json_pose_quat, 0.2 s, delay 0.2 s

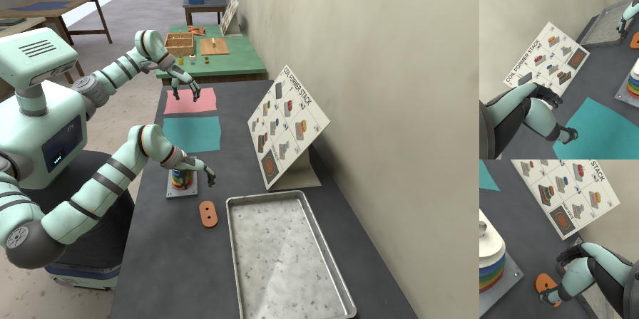R 653 -116 887, 4 -10 -99, 93 36 0, 60, tips 13 3 104, 18 76 105, 3 76 106. L 550 192 1002, 0 0 -100, -100 0 0, 52, tips 12 -7 104, 18 -71 106, 3 -71 105. Base. Camera 824 -557 1403, -8 74 -67, 99 11 0
{"right": {"position": [0.653, -0.116, 0.887], "rotation": [0.045, 0.567, 0.822, -0.029], "gripper": 0.060, "thumb": [0.013, 0.003, 0.104], "index": [0.018, 0.076, 0.105], "middle": [0.003, 0.076, 0.106]}, "left": {"position": [0.550, 0.192, 1.002], "rotation": [0.002, 0.707, -0.707, 0.000], "gripper": 0.052, "thumb": [0.012, -0.007, 0.104], "index": [0.018, -0.071, 0.106], "middle": [0.003, -0.071, 0.105]}, "base": [0.000, 0.000, 0.000]}

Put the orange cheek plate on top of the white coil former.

{"right": {"position": [0.685, -0.151, 0.847], "rotation": [0.063, 0.546, 0.834, -0.039], "gripper": 0.062, "thumb": [0.013, 0.001, 0.104]}, "left": {"thumb": [0.013, -0.007, 0.104], "middle": [0.003, -0.071, 0.106]}}
